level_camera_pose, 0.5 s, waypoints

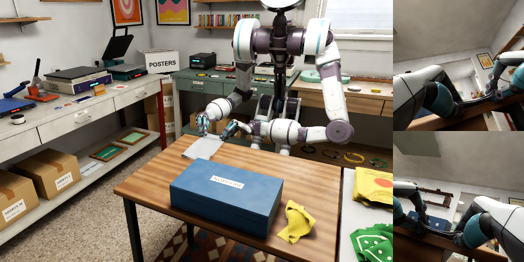R 31 638 1346, 6 43 -90, -23 -87 -43, 0, tips 20 48 154, 28 65 155, 6 62 155. L 130 638 1298, -76 43 -48, 23 87 43, 0, tips 19 -47 154, 25 -65 155, 6 -61 155. Base. Camera 1456, -1 42 91, 100 2 0
R508659586506543410477413457000t500500500i500500500m500500500 L532660574424543452523587543000t500500500i500500500m500500500 B500500500

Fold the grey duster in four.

R506650583510556418471423443001t504527490i501481492m501491495 L531650571428557461529577557000t505472490i503520493m501509495
